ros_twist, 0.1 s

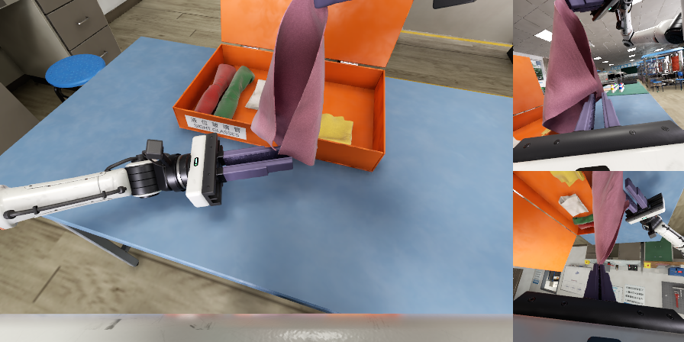R 435 -75 366, 66 61 -44, -68 73 0, 2. L 401 -50 132, 6 -99 16, -100 -6 -1, 16. Base. Head 0 55. Camera 142 0 460, 57 0 -82, 0 -100 0

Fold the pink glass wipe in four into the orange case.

right_twist: {linear: {x: 0.000, y: 0.000, z: 0.000}, angular: {x: 0.00, y: 0.00, z: 0.00}}
right_gripper: {position: 0.000}
left_twist: {linear: {x: 0.000, y: 0.000, z: 0.000}, angular: {x: 0.00, y: 0.00, z: 0.00}}
left_gripper: {position: 0.016}
cmd_vel: {linear: {x: 0.000, y: 0.000}, angular: {z: 0.00}}
head: {pan: 0.00, tilt: 0.00}
